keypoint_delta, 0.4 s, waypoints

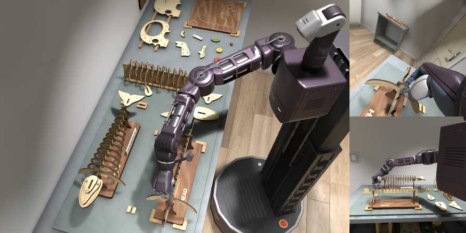R -14 1130 470, 16 98 -10, -33 -5 -94, 0, tips 13 31 104, 14 47 106, 6 38 53, -9 36 47, -19 35 43. Base. Camera 1289, 0 81 58, 100 0 0

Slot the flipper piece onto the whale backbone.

R500499501502501505498500495t499496501i499506499m500499507r500499504l501498505 B500500500
